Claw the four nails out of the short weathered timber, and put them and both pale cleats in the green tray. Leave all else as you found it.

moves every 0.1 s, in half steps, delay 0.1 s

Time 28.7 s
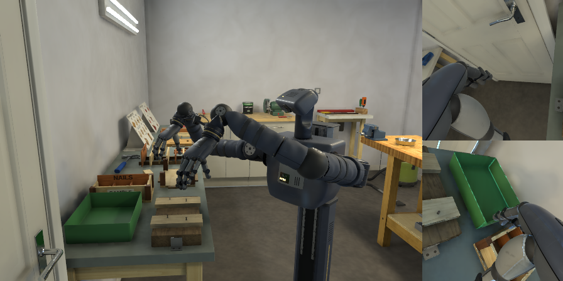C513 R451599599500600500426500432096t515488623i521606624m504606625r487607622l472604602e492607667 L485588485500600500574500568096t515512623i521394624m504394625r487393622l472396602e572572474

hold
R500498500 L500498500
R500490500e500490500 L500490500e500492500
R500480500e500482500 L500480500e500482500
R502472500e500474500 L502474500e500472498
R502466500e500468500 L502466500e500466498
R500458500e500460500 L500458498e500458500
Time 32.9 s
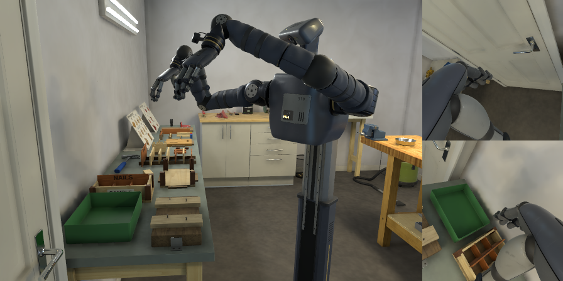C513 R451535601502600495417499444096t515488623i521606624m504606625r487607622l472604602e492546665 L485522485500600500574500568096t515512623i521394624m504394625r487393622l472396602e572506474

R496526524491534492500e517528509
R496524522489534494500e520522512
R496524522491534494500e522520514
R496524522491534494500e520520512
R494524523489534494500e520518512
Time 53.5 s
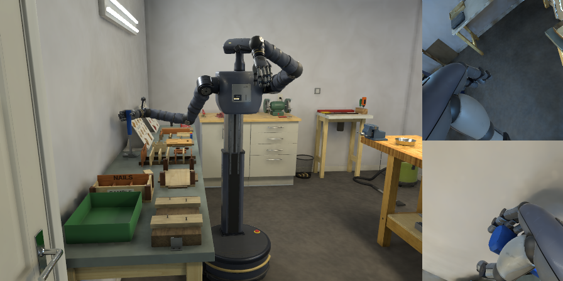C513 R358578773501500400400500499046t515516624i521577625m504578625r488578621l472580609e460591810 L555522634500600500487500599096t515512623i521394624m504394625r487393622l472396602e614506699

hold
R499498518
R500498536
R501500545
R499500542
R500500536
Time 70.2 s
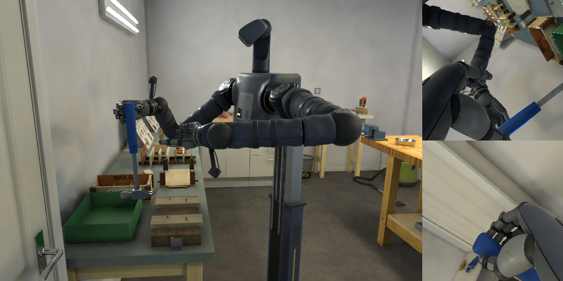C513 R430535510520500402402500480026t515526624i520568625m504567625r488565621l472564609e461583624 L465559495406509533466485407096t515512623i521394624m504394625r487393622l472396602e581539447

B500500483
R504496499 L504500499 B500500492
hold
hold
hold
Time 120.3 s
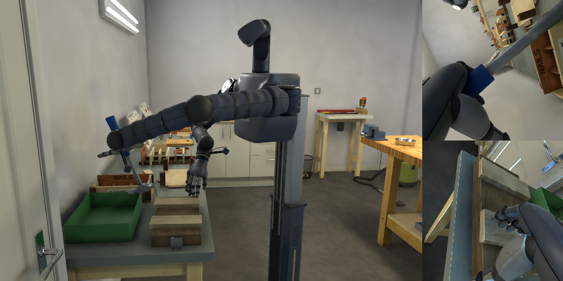C513 R486634576498600495466495406088t515495625i521599625m504599625r488599621l473598606e483582681 L400585558427541555441502419072t515512623i515395624m507456575r491462569l478466565e489534491

L509492493500500502500
L522480477497500518500m500498494
L530470465497500530500l501492489
L533466461496500534500
L535466463496502534500m499498493
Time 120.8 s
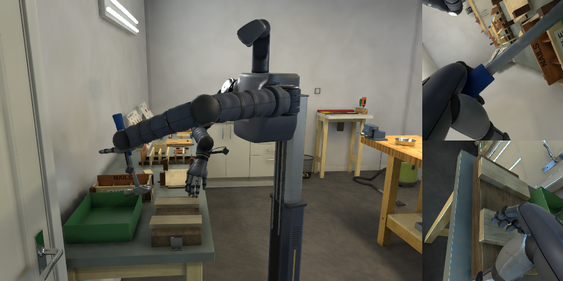C513 R486634576498600495466495406088t515495625i521599625m504599625r488599621l473598606e483582681 L404581553420528554442490419072t515512623i515395624m507456575r491462570l478466565e494533482

L530468467496502534500
L524470468496500534500i500499500e542502454
L518474465496500534500m500498494l500493489e539506462
R500496498500498500500 L509478461496500534500e529516472
R495490493500494500500 L493482460496502536500e516524487
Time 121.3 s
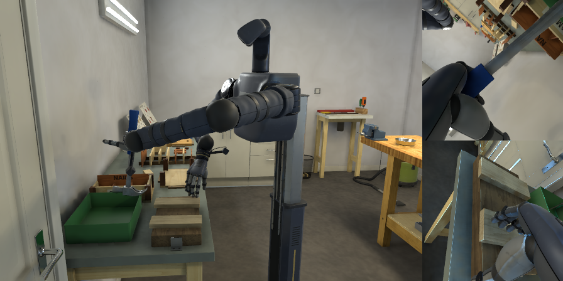C513 R486634576498600495466495406088t515495625i521599625m504599625r488599621l473598606e483582681 L410572543415500553449469420072t515512623i515394624m506456574r491462570l478465565e506535468

R488484488502490502500 L476486459496502536500
R484482485503486505500 L462490459498500536500r498495491
R481484483503482505500 L462498461498500536500
R479484480503478505500 L466506464496500538500l501493490
R479486478503476505500 L481522470496498538500
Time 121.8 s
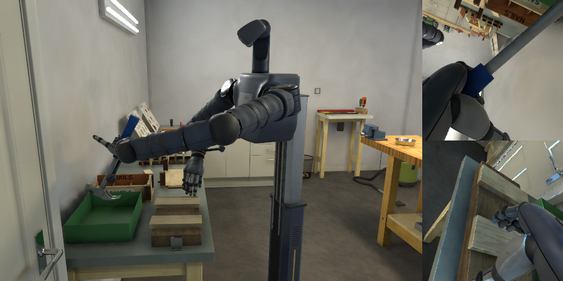C513 R482630572495600497479496402088t515495625i522599625m504599625r488599621l473598606e477580677 L403569532421472555463451421072t515512623i515394624m506456574r490462569l478466565e507544468

R477490478503476505500 L501546480498498538500
R477494478503478505500 L522568490498500538500m501499494r499494491
R481498481503480505500 L539582496496500538500
R483500483501482504500 L550580504496500538500r500494491e524564514
R484500485501484504500 L556570507495500540500m500499494e526556513
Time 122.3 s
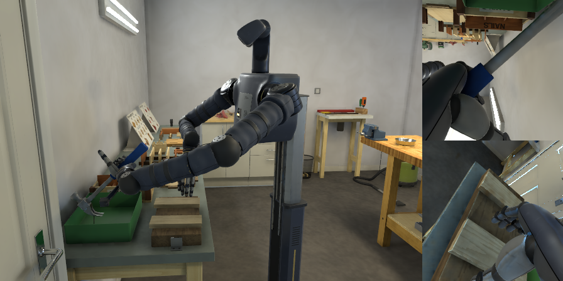C513 R475629566492600499500499400088t515495625i522599625m504599625r488599621l473598606e468576670 L407586527434449555482440422072t515512623i515394624m507456574r490462569l479465566e508562474

R491500490502488502500 L556554507495498540500
R497500495 L558546506495500540500r499495491
R500500500 L556538505497500540500
L550532506498500538500
L537522506497500530500l500494489
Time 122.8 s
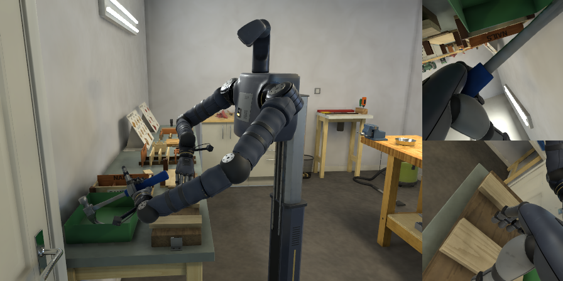C513 R473629564490600499507500400088t515495625i522599625m504599625r488599621l473598606e464574667 L423600529454431556503436423073t515512623i515394624m506456574r491462570l479465566e516576477

L518508503
L498486502497500504500i500501500
L482456501499500494500m499500495r498495491
L470428497500500486500
L464414496499500480500i501501500e490442464
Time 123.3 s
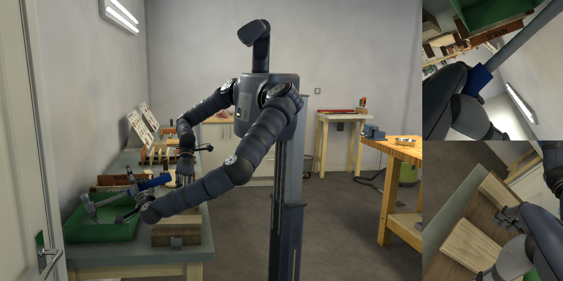C513 R473629564490600499507500400088t515495625i522599625m504599625r488599621l473598606e465574667 L423597529455430556504436424072t515512623i515395624m506456574r490462569l479465566e518577476

L467410492500500476500i501502500e488434461
L473412489500502474500i500503501r499495491
L480420484501502472500i500503501m500500495
L489430480501500472500i500505502
L500440476501500472500i500505501m501500495
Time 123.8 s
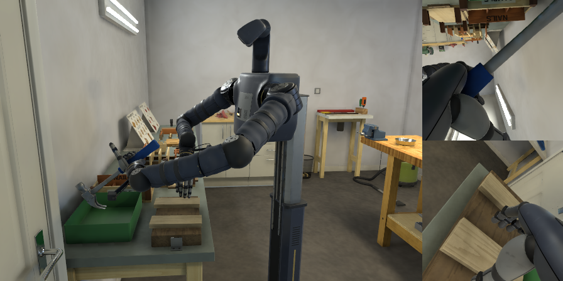C513 R473629564490600499507500400088t515495625i522599625m504599625r488599621l473598606e465574668 L415575525437445555485439422070t515512623i516399625m506456574r490462569l479465566e516560466

L507446469501500470500i500504501
L515454460501498470500i500503501
L524462451501498472500i500502501m500499495
L532470441501498470500
L540478430503498470500r500495491e546452469
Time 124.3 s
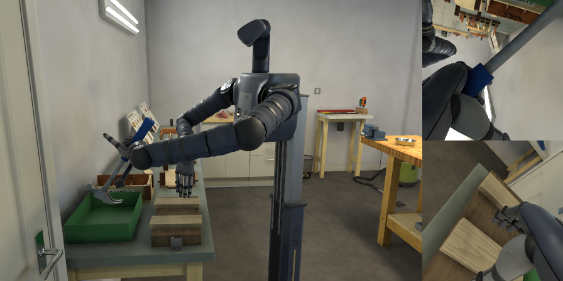C513 R473629564490600499507500400088t515495625i522599625m504599625r488599621l473598606e465574667 L418564514422466553468448421067t515512623i516404626m506457574r490462569l479465566e522545457

L548484423503498470500e547452472
L550488419503496472500i499500500m500499496
L551492417501496472500i499499499
L551494417501496470500
L548494421503496472500i500499499r499495491
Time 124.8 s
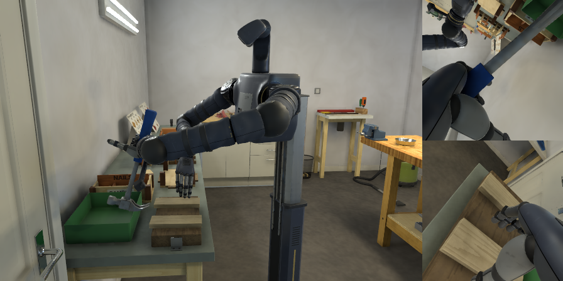C513 R473629564490600499507500400088t515495625i522599625m504599625r488599621l473598606e465574667 L431563492414490550457462418067t515512623i515403626m506457574r491462569l479465565e536534449

L545494426502496474500
L539494436502496476500i500501501
L531494446501498480500i501500501
L522496463500500486500i501501501m500498496r499495491e508486499
L511496484499500492500
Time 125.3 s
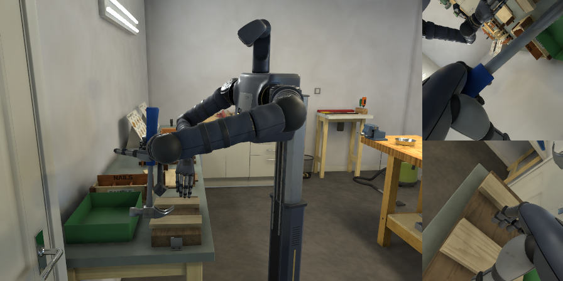C513 R473629564490600499507500400088t515495625i522599625m504599625r488599621l473598606e465574668 L441563473412507547453474416068t515512623i515402626m506457574r491462569l479465565e545531447

Li500501500
Li500500499l500494490
Li500499499
Li500498499
Li500500501
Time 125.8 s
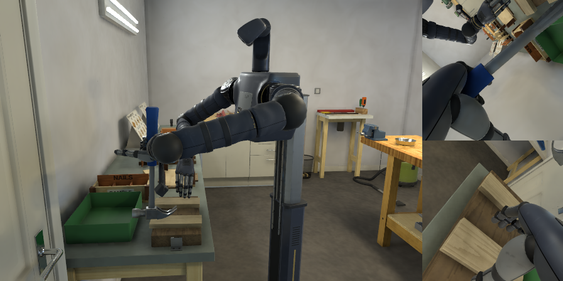C513 R473629564490600499507500400088t515495625i522599625m504599625r488599621l473598606e465573667 L442563472412509547452475416068t515512623i516403625m506456575r490462569l479466565e546529447

Li500501501r499495491
hold
Li500501500l501494490
Li499499499m500499495l500494490
Li499498499
Ll501494490
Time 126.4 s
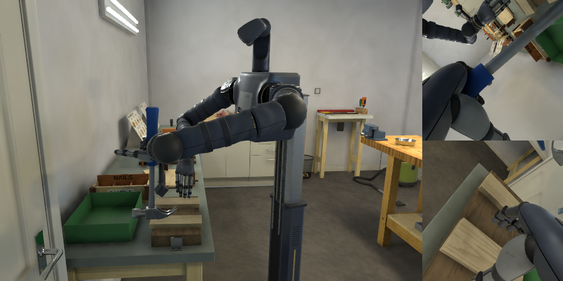C513 R473629564490600499507500400088t515495625i522599625m504599625r488599621l473598606e465573667 L442563472412509547452475416068t515512623i515403626m506456575r490462569l479466565e546529447

Li500499500l500494490
hold
Li501501500l501494490
Ll501494490
hold
Li500501501l500494490
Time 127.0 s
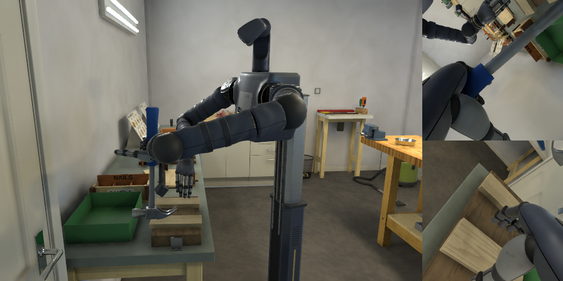C513 R473629564490600499507500400088t515495625i522599625m504599625r488599621l473598606e465573667 L442563472412509547453475416068t515512623i516402625m506456575r490462569l479465565e546529447

Li500502501
hold
Lm500498495
hold
Li500499500
Li500499499
Li500499499
Li500499499
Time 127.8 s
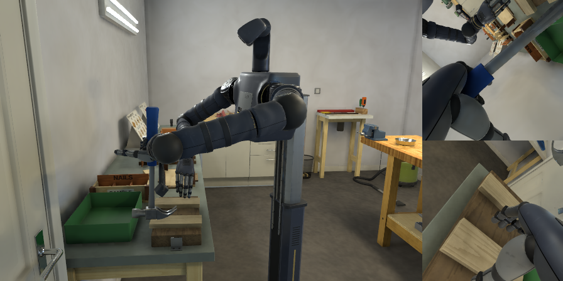C513 R473629564490600499507500400088t515495625i522599625m504599625r488599621l473598606e465573667 L442563472412509547453475416067t515512623i516403626m506456575r490462569l479466565e546529447

Li499500500
Li499500500
Li500501501
Li500502501
hold
Li500501500
hold
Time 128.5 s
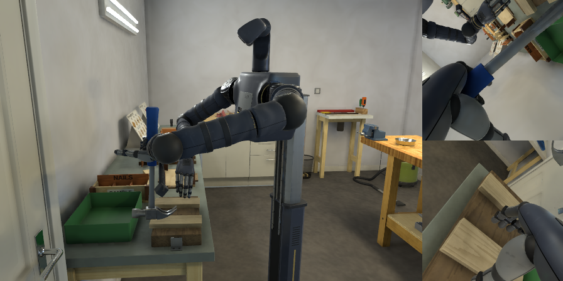C513 R473629564490600499507500400088t515495625i522599625m504599625r488599621l473598606e465573667 L442563472412509547453475416067t515512623i515404626m506456575r490462569l479466565e546529447

Li501499500
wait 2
Ll501493491
R502502500
R502522498500502502500 Li500499499
R505542497500506500500
R505544495500506500500 Li499499499l499492489
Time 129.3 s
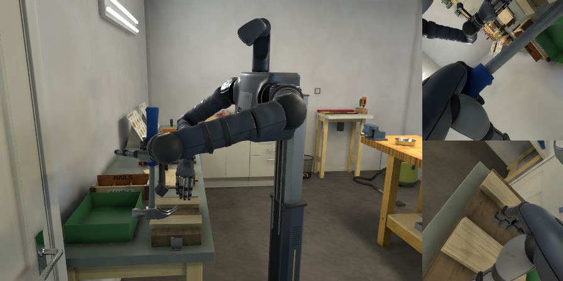C513 R473632564490599500506500400088t515495625i522599625m504599625r488599621l473598606e466574667 L442563472412509547453475416068t515512623i516403626m506456575r490462569l479465566e546529447

R503538494500504500500 Li499500500
R502532498500504502500 Li499502501
R502524498 Li500503501r499495491
R502512498498502500500 Li500502501
R502504500 Lm500499494l500492488
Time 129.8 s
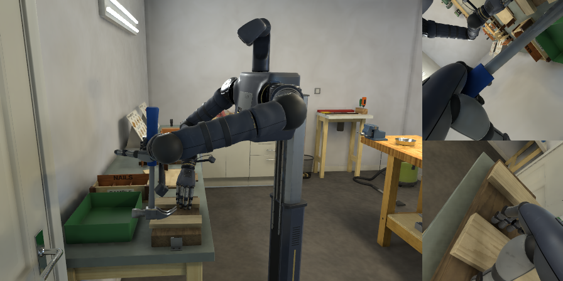C513 R474641563490599500502500400088t515495625i522599625m504599625r488599621l473598606e469580665 L442563472412509547453475416067t515512623i515404626m506456575r490462569l478465566e546529447

R502500502500500500500
Rt500504500i499495500m500496500r500495500l500496502 Li501500500
Ri499494500m500495500 Li501499499
R500500502t500504500i500494500m500495500r500494500l500496502 Li501498499m500498495
Rt500504500i500494500m500495500r500494500l500496502
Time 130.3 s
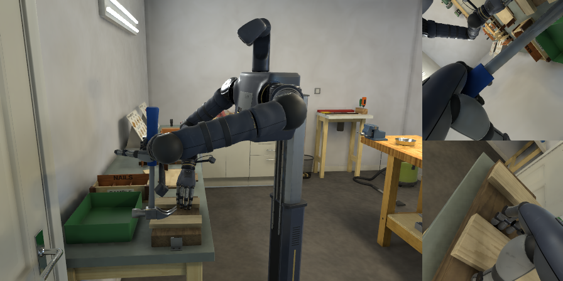C513 R474641562490600500502500400081t515498625i521595625m504595625r488594621l473594607e469580665 L442563472412509547453475416067t515512623i516404626m506457574r490462569l479465565e546529447

Rt500504500i500494500m500495500r500494500l500496502
Rt500504500i500493500m500495500r500494500l500495501 Li500501501
Rt500504500i500493500m500495500r500495500l500495500 Li499502501
Rt500504500i500493500m500495500r500495500l500495500 Li499502500
Rt500505500i500493501m500495500r500495500l499495500
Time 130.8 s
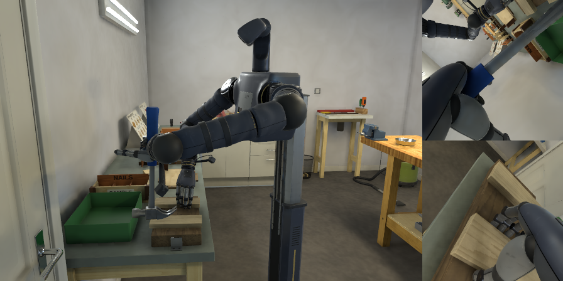C513 R474641563490600499502500400069t515503624i521587625m504587625r488585621l473586609e469580665 L442563472412509547453475416067t515512623i516403626m506456574r490462569l479465565e546529447

Rt500499500i500494501m500495500r500495500l499495500 Li500499500
Rt500499500i500494500m499500500r500501500l500495500 Li500499500
Ri500496500m500501500r500501500l500495500
Ri500495500l500495500
Rt500508501i500497500m500497500r500499500l500502500 Lm501498495l499492488
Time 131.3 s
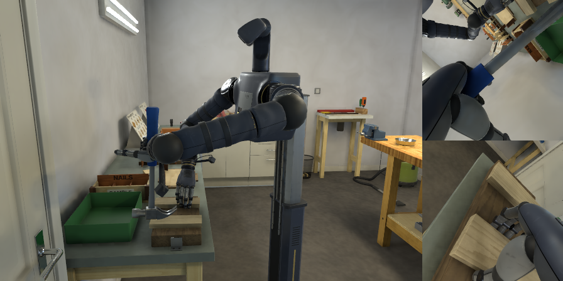C513 R474641562490600499502499400067t515502624i521583625m504584625r488584621l473578609e469580665 L442563472412509547453475416067t515512623i515403626m506456574r490462569l479465565e546529447

Rt501521499i500490499m500494499r500498500
Rt501533497i500483498m500491499r500496500l500503500
Rt502534495i500481497m500490498r500495500
Rt501534495i500479497m500488498l500499500 Lm500498495l500493489
Rl500498500 Li501500500
hold
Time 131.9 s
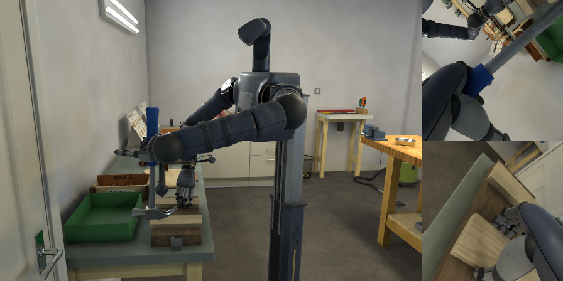C513 R474641562490599499502499400062t516506625i521583625m504583625r487583622l473579609e469580665 L442563472412509547453475416068t515512623i516403626m507456575r490462569l479465565e546529447

Lm499498495
hold
Li500501500
R502496502
R502476502e486490500 Li499501500
R496450501 Li499501501
R488434502 Li499502501
R469434501 Li500501500m501498494
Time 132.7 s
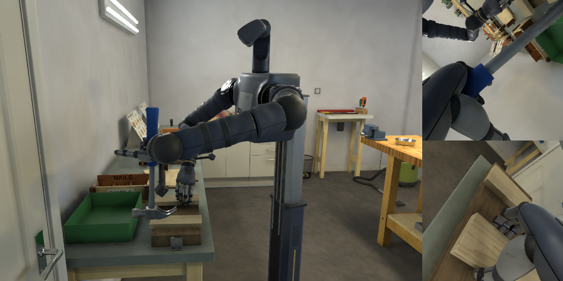C513 R474636563490599500502500400062t516506625i521583625m504583625r487583622l473578609e467578666 L442563472412509547452475416067t515512623i515404626m506456575r490462569l479465565e546530447

R439454502500498500500 Lr500494491
R412474503 Li500498499
R400488503500498500500
R396496503 Li500498500r499495491
R398498503500498502500 Li501500500
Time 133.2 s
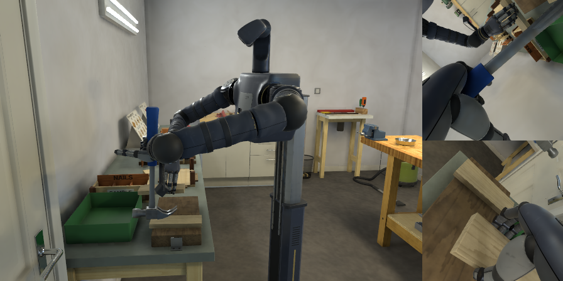C513 R455625563490600500503500400062t516506625i521583625m504583625r487583622l473578609e460568666 L442563472412509547453475416067t515512623i515404626m507456574r491462569l479465565e546530447

R398496503500498502500
R400496503t499534495m501489498r501495499
R400496503500498500500 Lm500498495
R398496503 Li500501501
R400502503500498502500 Lm499498495
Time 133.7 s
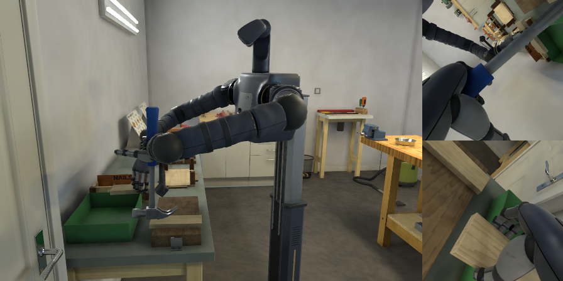C513 R427625564491600500505500400062t515506625i521582625m504583625r488583621l473578609e455563661 L442563472412509547453475416067t515512623i516404626m507456574r491462569l479465565e546530447

R408520505500496502500 Li499501500r499495491
R424542503
R457566501e502524454 Li499499499
R486580502e508530465 Ll500493488
R497578504 Li500499500
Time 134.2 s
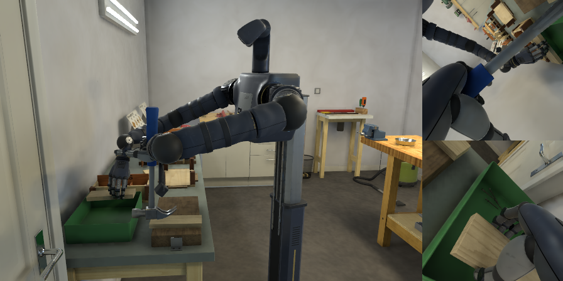C513 R405634564491600499507500400062t515506625i521582625m504583625r488583621l473578609e453566647 L442563472412509547453475415067t515512623i515404626m506456575r490462569l479465565e546530447

R502566502 Li501501501
R502550502 Lm501498494
R502534502 Li500501500
R502516502
R502502500 Li500499499
